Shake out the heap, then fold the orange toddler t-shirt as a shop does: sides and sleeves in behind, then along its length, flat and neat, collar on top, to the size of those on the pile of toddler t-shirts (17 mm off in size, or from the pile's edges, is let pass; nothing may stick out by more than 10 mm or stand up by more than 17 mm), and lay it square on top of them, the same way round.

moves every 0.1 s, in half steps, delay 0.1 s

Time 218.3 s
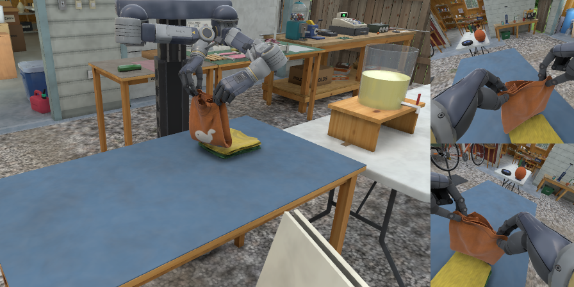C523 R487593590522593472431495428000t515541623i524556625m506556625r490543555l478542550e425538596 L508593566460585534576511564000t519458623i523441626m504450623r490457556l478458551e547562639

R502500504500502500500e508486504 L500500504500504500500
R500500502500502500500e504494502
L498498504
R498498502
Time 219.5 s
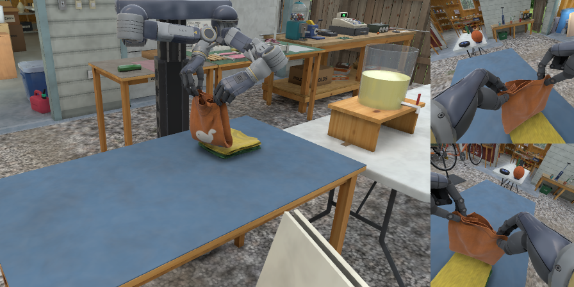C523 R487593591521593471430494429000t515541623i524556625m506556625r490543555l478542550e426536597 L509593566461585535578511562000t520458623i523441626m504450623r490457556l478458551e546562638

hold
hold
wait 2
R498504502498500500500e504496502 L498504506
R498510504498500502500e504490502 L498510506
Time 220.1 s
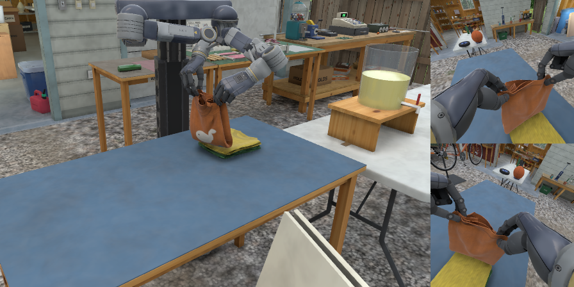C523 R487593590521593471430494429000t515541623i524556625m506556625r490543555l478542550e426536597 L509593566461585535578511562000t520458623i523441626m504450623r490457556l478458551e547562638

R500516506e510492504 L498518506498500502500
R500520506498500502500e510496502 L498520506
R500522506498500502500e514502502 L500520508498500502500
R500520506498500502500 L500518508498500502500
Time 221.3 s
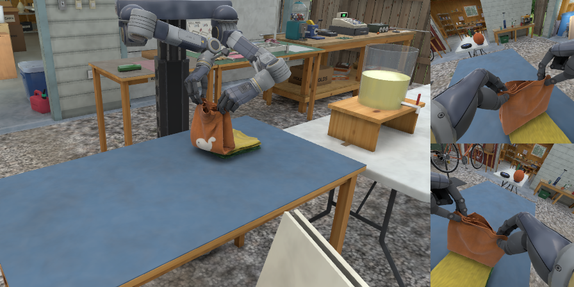C523 R492602595517593468432487428000t515541623i524556625m506556625r490543555l478542550e438534600 L513602571455584530576517563000t520458623i523441626m504450623r490457556l478458551e555574647

R514508516498498502500e528502511 L514506516498498502500
R514508516498500502500e528494513 L514506516
R514506516498500502500e526492513 L514508518500498502500
R514506516e526494513 L514508518
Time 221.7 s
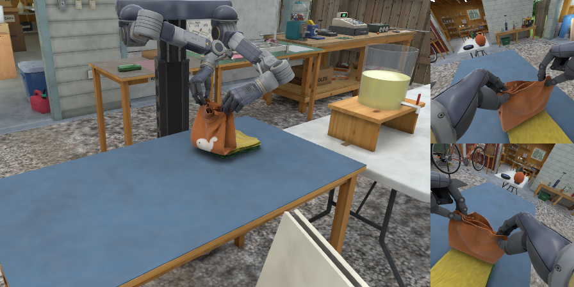C523 R495604599516593466432485428000t515541623i524556625m506556625r490543555l478542550e444534603 L516604574454584529575520564000t520457623i523441626m504450623r490457556l478458551e559577651

R514508514498500502500e524500511 L514508516498498502500
R512508514498500502500 L514508516498498502500
R510508514498498502500 L514508516498498502500
R512510514 L512508514
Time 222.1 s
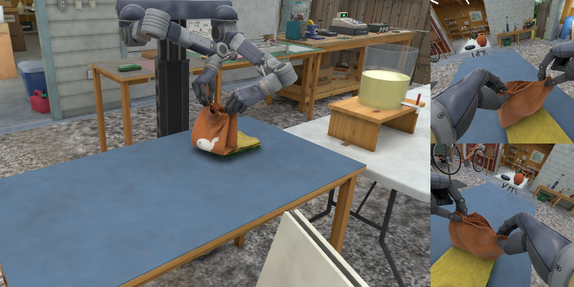C523 R498606602514592465433483427000t515541623i524556625m506556625r490543555l478542550e449535605 L520606578451583526573522565000t520457623i523441626m504450623r490457556l478458551e562581655

R512510514498500502500 L512510514498498502500
R512510514498500502500 L512510516
R512510514498498502500 L512510516
R510512514 L512510514498498502500i498519492
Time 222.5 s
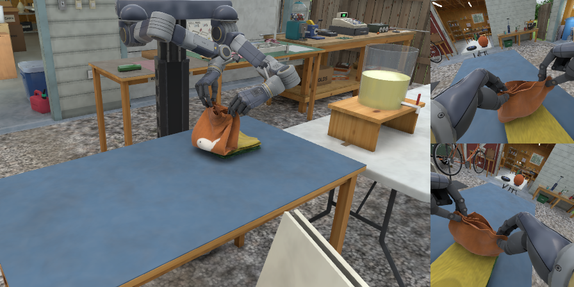C523 R502609605513592464434481427000t515541623i524556625m506556625r490543555l478542550e454537607 L523609581450583525572523565000t520457623i523441626m504450623r490457556l478458551e563584659

R510512512 L510510514
R510512512498500502500 L512512514
R510510512 L510512514500500502500m501507496
R508510510 L510510512498498502500
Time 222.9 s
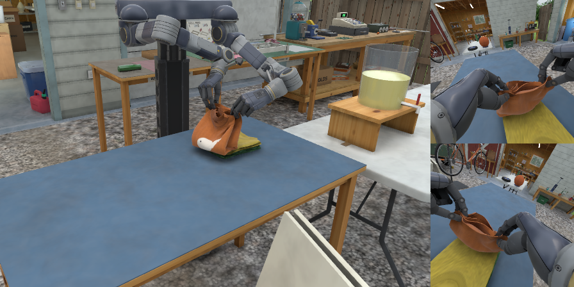C523 R504612607512592463435479427000t515541623i524556625m506556625r490543555l478542550e458540609 L526612583449583524571525566000t521457623i526441626m504452621r490457556l478458551e564586662

R506508510498498500500 L506506510
R504504506 L502504506m500507496
R500502504500500500500 L500502504
hold
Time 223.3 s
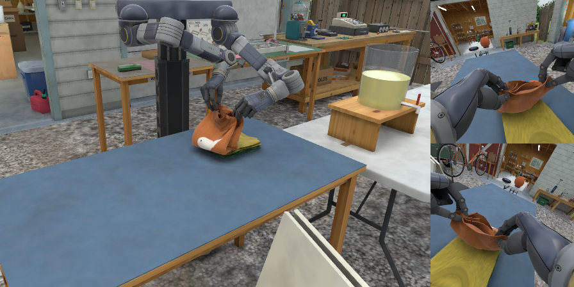C523 R506613608512592462435478427000t515541623i524556625m506556625r490543555l478542550e460542610 L528613585448582523570526566000t521457623i526441626m506452622r490457556l478458551e565588664

hold
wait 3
R496498500 L496496500
hold
L496498500
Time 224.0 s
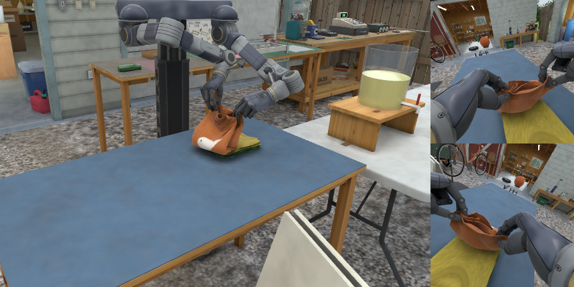C523 R505613608512592462435479427000t515541623i524556625m506556625r490543555l478542550e460542610 L527613585448582523570526566000t521457623i526441626m507452622r490457556l478458551e565588664

hold
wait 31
R500500504 L500500504500500502500
R502500506e510498508 L504500508
R506502510498500502500 L508502510e506498508
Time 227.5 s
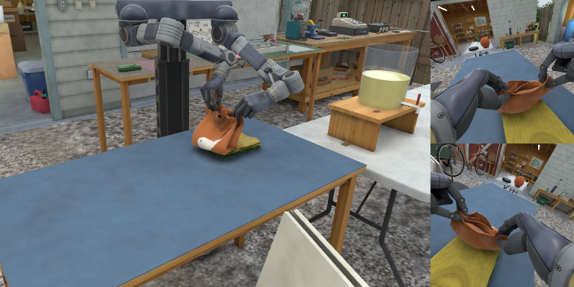C523 R506613609512592462435478427000t515541623i524556625m506556625r490543555l478542550e460541611 L528613585447582523570527566000t521457623i526441626m507452622r490457556l478458551e565588664

R510504512 L510502512498498500500e510500512
R510504512 L510504514498498502500
R510504512 L510504514
R510506512498498502500 L510506512
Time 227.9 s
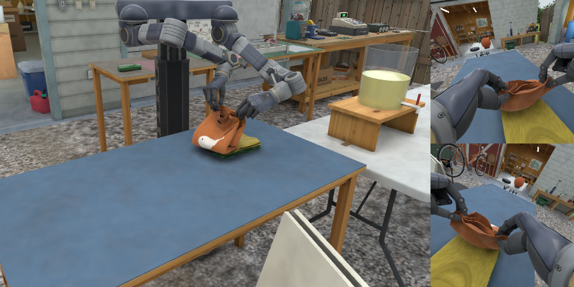C523 R509615611511592462435477427000t515541623i524556625m506556625r490543555l478542550e464543613 L531614588446582521569528567000t521457623i526441626m507452622r490457556l478458551e567589667

R510506512 L510506512498498502500
R508506512 L510506514
R508508512498500500500 L510506514
R508508512498500502500 L508506512
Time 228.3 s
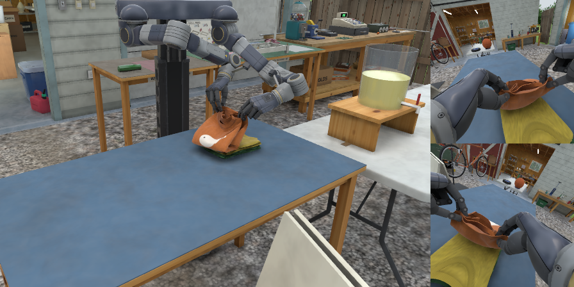C523 R511616614510591460436475427000t515541623i524556625m506556625r490543555l478542550e467545616 L533616590445581520568529567000t521457623i526441626m507452622r490457556l478458551e567591670

R508508512 L508508512498500502500
R510508512 L508508512
R510508510498500500500 L508508512
R508510510 L510508512500498500500
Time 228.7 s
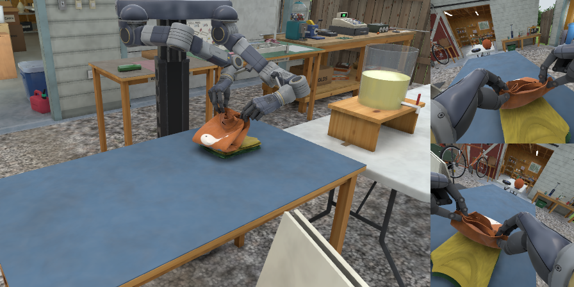C523 R514618616509591460436474427000t515541623i524556625m506556625r490543555l478542550e470547619 L536618592444581519568531567000t521457623i526441626m507452622r490457556l478458551e567593672

R506510510498498502500 L510510512498498502500
R508510510 L508512510
R508512510 L506512510
R506512510498500500500e512504514 L506510510
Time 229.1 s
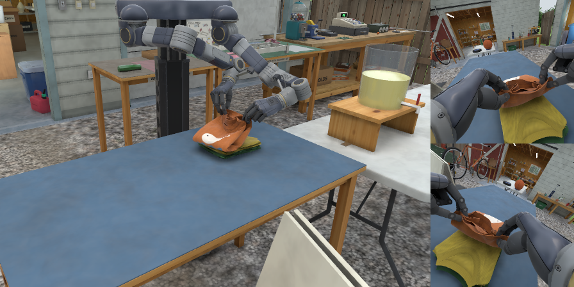C523 R516621618509591459437473427000t515541623i524556625m506556625r490543555l478542550e472550621 L538621595443580518567532567000t521457623i526441626m507452622r490457556l478458551e567594675

R506510510 L506510510498500502500
R504506506 L504508508
R502506504500500502500 L502504504
hold
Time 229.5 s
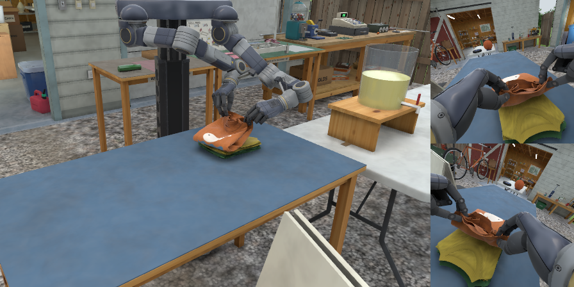C523 R517623619508590458438472427000t515541623i524556625m506556625r490543555l478542550e474551624 L539623596442580517566533567000t521457623i526441626m507452622r490457556l478458551e567596676

hold
hold
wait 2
R500500504 L500500504
R502502508 L500502506
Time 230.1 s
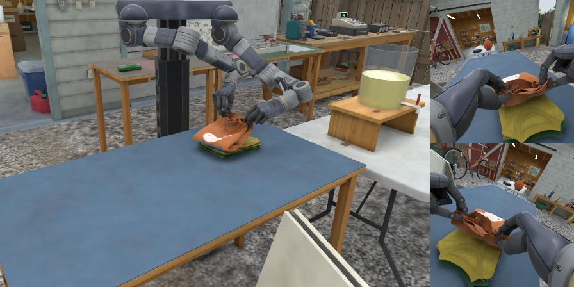C523 R517623619508590458438472427000t515541623i524556625m506556625r490543555l478542550e474551624 L540623596443580517566533567000t521457623i526441626m507452622r490457556l478458551e567595676

R504504510 L502506508500502500500
R508508512500500502500 L504508508500504502500
R510510512 L504508508
R508510512500500502500 L502508508500502502500
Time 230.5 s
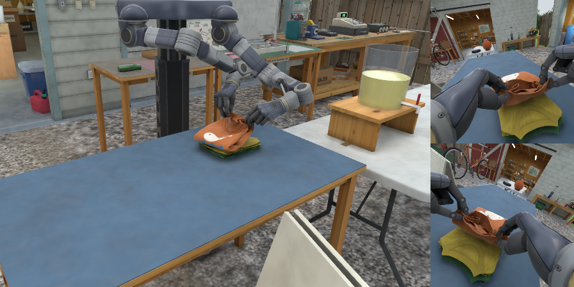C523 R519625622507591458438471427000t515541623i524556625m506556625r490543555l478542550e476553627 L541625597442579518567534566000t521457623i526441626m507452622r490457556l478458551e567596676

R508510512502500502500 L504510508500502502500
R508510512502500502500 L502510508
R506512510500500502500 L502510508500502502500
R506512510500500502500 L502512508500502502500
